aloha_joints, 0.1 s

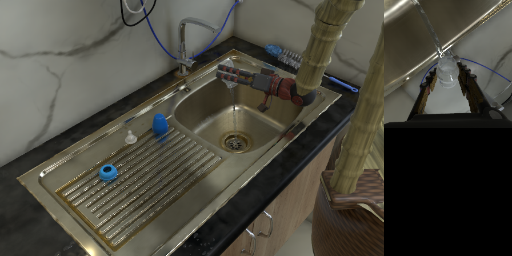R joints -17 31 77 61 144 76 -140, 617 347 893, 61 79 -10, -62 55 56, 50. Torso joints 307. Camera -483 479 1611, 75 0 -66, -2 -100 -2
[-0.297, 0.543, 1.341, 1.070, 2.508, 1.328, -2.435, 0.38, 0.307]

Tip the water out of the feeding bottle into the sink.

[-0.281, 0.591, 1.363, 0.996, 2.477, 1.429, -2.586, 0.27, 0.307]
